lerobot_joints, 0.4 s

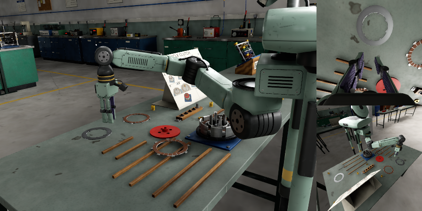R joints 52 102 -79 84 101 -102 31, 778 -86 91, -1 0 -100, 6 -100 -1, 30. Torso joints 608. Base. Camera 192 776 468, 38 -87 -31, -92 -38 -4
{"j1.pos": 51.9, "j2.pos": 101.8, "j3.pos": -79.1, "j4.pos": 83.6, "j5.pos": 101.3, "j6.pos": -102.2, "j7.pos": 30.9, "grip.pos": 25, "t1.pos": 607.7, "forward.pos": 0.0, "left.pos": 0.0, "turn_left.pos": 0.0}

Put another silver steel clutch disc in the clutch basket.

{"j1.pos": 41.5, "j2.pos": 101.0, "j3.pos": -83.8, "j4.pos": 57.6, "j5.pos": 96.0, "j6.pos": -101.3, "j7.pos": 5.1, "grip.pos": 25, "t1.pos": 608.6, "forward.pos": -0.1, "left.pos": -0.1, "turn_left.pos": 0.0}
